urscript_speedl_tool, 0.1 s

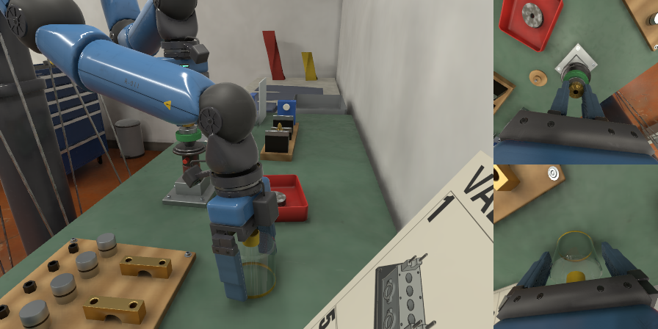R 2 312 372, 13 99 -7, 45 0 90, 94. L -128 164 655, 0 100 0, -93 0 -38, 27. Camera 340, -1 38 92, 100 2 0

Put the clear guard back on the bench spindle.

speedl(in_tool([0.000, 0.000, 0.000, 0.00, 0.00, 0.00]), a=5) # right
rq_move(95) # right
speedl(in_tool([0.000, 0.000, 0.000, 0.00, 0.00, 0.00]), a=5) # left
rq_move(213) # left
